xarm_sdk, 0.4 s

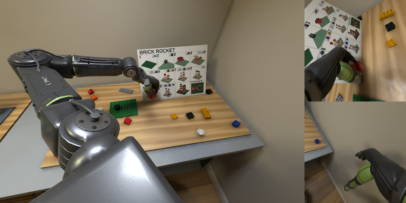R 445 -209 312, 0 0 -100, 100 0 0, 96, tips 15 -12 123, 21 106 124, 4 106 125, -13 107 122, -28 104 102. L 372 433 90, 0 0 -100, -100 7 0, 14, tips 15 -26 124, 15 -66 125, 7 -45 62, -10 -43 56, -22 -42 51. Base. Head 51 46. Camera 71 64 525, 44 54 -72, 78 -63 0
right.set_servo_cartesian([444.6, -208.6, 311.9, -179.9, -0.1, 90.0])
right.set_gripper_position(850)
right.move_thumb(15.0, -12.0, 123.1)
right.move_index(21.1, 105.6, 124.2)
right.move_middle(4.0, 106.3, 125.3)
right.move_ring(-12.5, 106.7, 121.6)
right.move_little(-28.1, 104.4, 102.2)
left.set_servo_cartesian([371.7, 432.5, 90.4, 179.8, -0.1, -94.0])
left.set_gripper_position(126)
left.move_thumb(15.4, -26.4, 123.7)
left.move_index(15.2, -66.1, 124.9)
left.move_middle(6.7, -45.1, 62.4)
left.move_ring(-10.0, -42.8, 56.0)
left.move_little(-21.9, -41.8, 50.9)
base.move(0.0, 0.0, 0.0)
head.move(50.9, 45.9)

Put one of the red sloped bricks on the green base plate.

right.set_servo_cartesian([444.3, -208.6, 311.9, -180.0, -0.1, 90.0])
left.set_servo_cartesian([290.6, 495.8, 96.1, 180.1, -0.1, -104.1])
left.set_gripper_position(0)
left.move_thumb(19.3, -59.3, 110.2)
left.move_index(21.2, -33.0, 109.9)
left.move_middle(6.7, -44.5, 62.8)
left.move_ring(-10.1, -43.4, 55.7)
left.move_little(-21.6, -41.9, 50.6)
